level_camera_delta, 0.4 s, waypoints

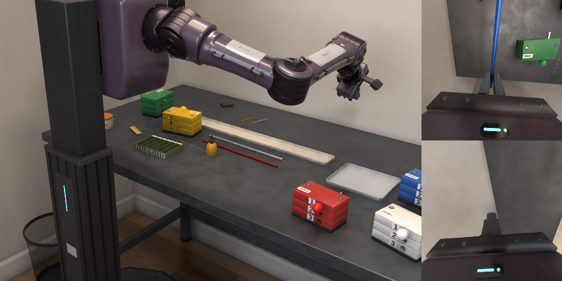R 465 517 1552, 34 70 63, -54 70 -48, 0. L -144 512 2043, 0 100 0, -63 0 -78, 7. Base. Camera 1502, 0 40 92, 100 -1 0

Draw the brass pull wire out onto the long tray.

R495502497497500502500 L495506504500500500493 B500500500
